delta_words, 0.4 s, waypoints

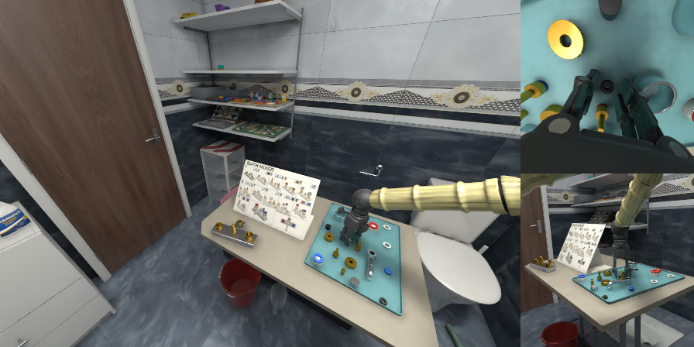R 412 672 539, 0 100 1, 91 0 41, 39. Base. Camera 701, 0 51 86, 100 0 0

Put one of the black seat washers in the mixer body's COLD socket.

R left 1 down 4 near 1 tipaway 0 close 1 B500500500
